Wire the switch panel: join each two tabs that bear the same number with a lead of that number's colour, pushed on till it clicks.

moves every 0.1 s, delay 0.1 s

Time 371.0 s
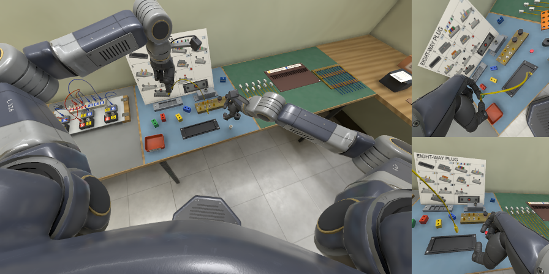C560 R518623353452588503507501600013t517527607i517567608m507543574r490540566l479539560e608582283 L465597356490591460510461408000t518466606i520445608m507455563r490457556l478458551e404548313

R487501509495488493500
R485501510494487491500
R483501509495487491500
R480502506496489493500e479485524
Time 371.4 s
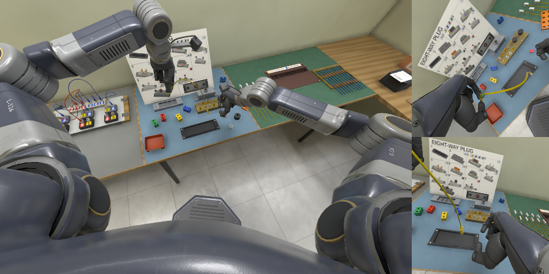C560 R512625357464592487489509599013t517527607i517567608m507543574r490540566l479539560e601573295 L465597356490591460510461409000t518466606i520445608m507455563r490457556l478458551e404548313

R478502502497492496500e478490521
R477503498499496498500
R479503495500499499500
R485503495
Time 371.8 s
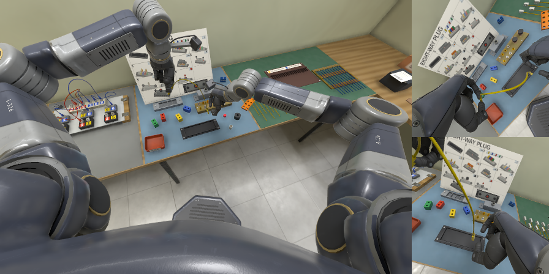C560 R503626357469593482481513597013t517527607i517567608m507543574r490540566l479539560e593571302 L465597356490591460510461408000t518466606i520445608m507455563r490457556l478458551e404548313

R492501497500500500500
R497500498
hold
R500500499
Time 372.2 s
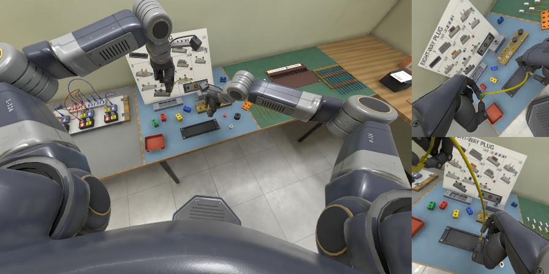C560 R500626356469593482481513597013t517527607i517567608m507543574r490540566l479539560e592571303 L465597356490591460510461408000t518466606i520445608m507455563r490457556l478458551e404548313

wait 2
R500500499500500499500
Rt500504500i500495500
R500500499500500499500t500505500i501495500
Ri501494500
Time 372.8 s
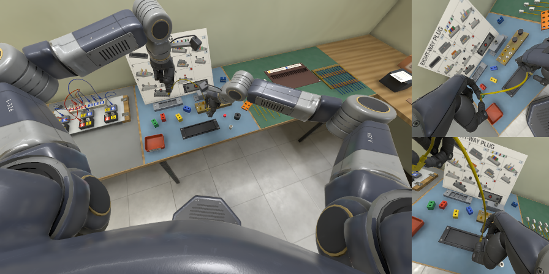C560 R500627356470594482482513597010t517529607i517564608m507543574r490540566l479539560e591571304 L465597356490591460510461409000t518466606i520445608m507455563r490457556l478458551e404548313

Ri501494500
Ri500495500
Rt500501500i500494500
Rt500503500i500494500
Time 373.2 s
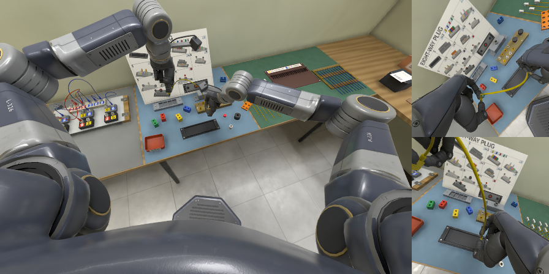C560 R500627356471594481482513597004t517533607i518558608m507543574r490540566l479539560e591571304 L465597356490591460510461409000t518466606i520445608m507455563r490457556l478458551e404548313

Rt500504500i501494500
Rt500501499i500498498
Rt501503497i501497496m500500498r500500498l500501498
Rt501504497i501496496m500500497r500500497l501500497
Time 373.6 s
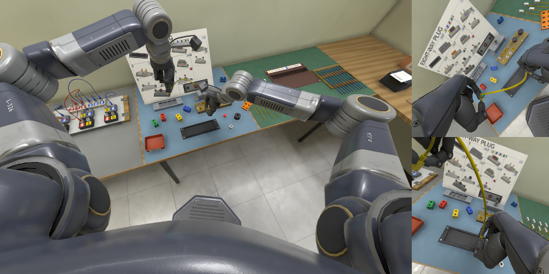C560 R500627356471594481482513597001t517533607i519555609m507543574r490540566l479539560e591571304 L465597356490591460510461408000t518466606i520445608m507455563r490457556l478458551e404548313

Rm500500497
Rt500504499i501494498m500500497r500500497l501500497
Rt500504498m500500497r500500497
Rm500500497l500500497
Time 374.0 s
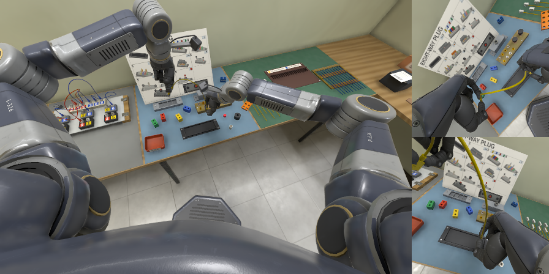C560 R500627356471594481482513597000t518534606i519555608m507544570r490540562l479539556e591571304 L465597356490591460510461408000t518466606i520445608m507455563r490457556l478458551e404548313

R500499499m500500497r500500497l500500498 L500499499501500500500
R498498502500501501500 L498500502502499499500
R495496505501501501500m500500497r500501497l500501498 L495502505503499497500
R490493509502501502500 L491504511505498494500e487506491
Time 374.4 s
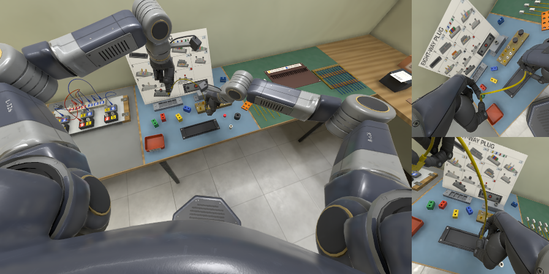C560 R499626357470594482482513598000t518534606i519555609m507544567r491540559l479539554e590571304 L464597357492592462510462408000t518466606i520445608m507455563r490457556l478458551e402549312

R486490514503502503500m500500497l500501498 L487505516508497491500
R483489519504502504500m500501498r499501498 L483507520510497489500
R481488521504502505500e484497509 L481508523511497488500
R480486522504502505500e483496509 L481508525511496487500
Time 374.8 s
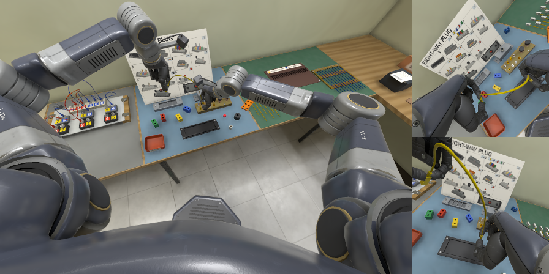C560 R494623363466593486484509598000t518534606i519555609m507544564r490541557l479540552e586571307 L459600364504596471509471405000t518466606i520445608m507455563r490457556l478458551e396553307

R480486522505503505500m500501499r500502499l500501499 L481508525511496487500
R480486522505503505500 L481509524512496487500
R481486521505503505500 L481509524512496487500
R481486521505502505500 L482509524512497487500e493526484
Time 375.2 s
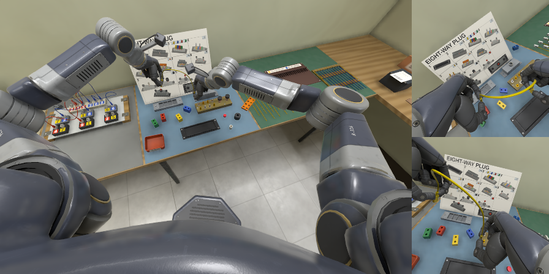C560 R485617374458591493487501599001t518534606i519555609m507545563r490543556l478541551e578570310 L452604376524596488510485402000t518466606i520445608m507455563r490457556l478458551e389564299

R481487521504502505500 L483509524511497487500
R483488519504502504500 L485508521510497488500
R486490516504502504500 L487507518509497490500
R491492511503502503500 L490505512507497493500
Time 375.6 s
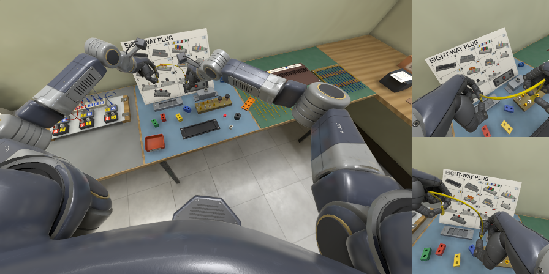C560 R476612384452588500490495599001t518534606i519555609m507545562r490543556l478542551e569570313 L445608388543590504513498401000t518466606i520445608m507455563r490457556l478458551e387576292

R494495506 L494503507504498496500
R498496502501501501500 L498500503502499498500
R500498500e498497501
hold
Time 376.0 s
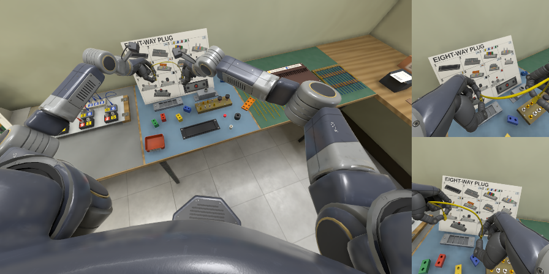C560 R473609388450586503492492599001t518534606i519555609m507545562r490543556l478542551e566569314 L442610392550586511516504401000t518466606i520445608m507455563r490457556l478458551e387581290

hold
hold
hold
R502500498 L502498498
hold
